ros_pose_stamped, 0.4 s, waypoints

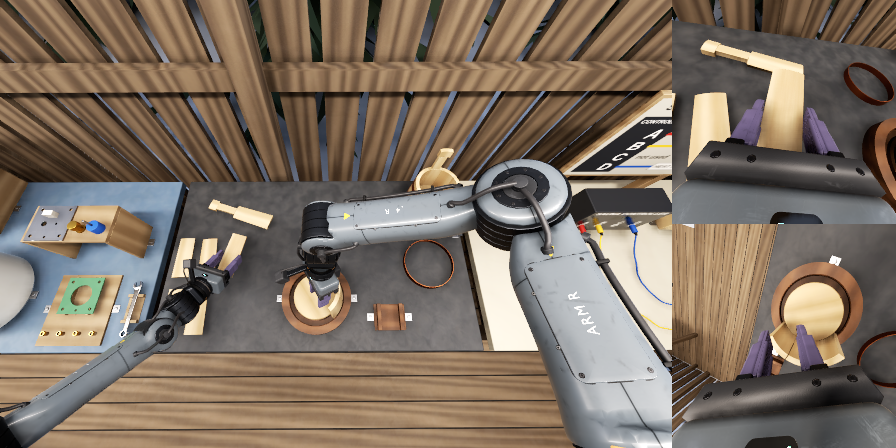R 331 43 1001, -31 7 -95, 84 49 -24, 36. L 468 343 882, 81 -28 -51, -29 -95 7, 55. Base. Head 0 66. Camera 219 0 1705, 41 0 -91, 0 -100 0
right_pose: {position: {x: 0.3315, y: 0.0435, z: 1.0007}, orientation: {x: -0.503, y: -0.849, z: 0.050, w: 0.153}}
right_gripper: {position: 0.0355}
left_pose: {position: {x: 0.4676, y: 0.3433, z: 0.8817}, orientation: {x: 0.863, y: -0.110, z: 0.483, w: 0.102}}
left_gripper: {position: 0.0547}
base: {forward: 0.0000, left: 0.0000, turn_left: 0.000}
head: {pan: -0.001, tilt: 1.152}

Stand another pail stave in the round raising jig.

right_pose: {position: {x: 0.3433, y: 0.0769, z: 1.0081}, orientation: {x: -0.665, y: -0.697, z: 0.058, w: 0.261}}
left_pose: {position: {x: 0.4376, y: 0.3181, z: 0.9075}, orientation: {x: 0.801, y: -0.214, z: 0.520, w: 0.206}}
left_gripper: {position: 0.0450}
base: {forward: 0.0000, left: 0.0002, turn_left: 0.000}
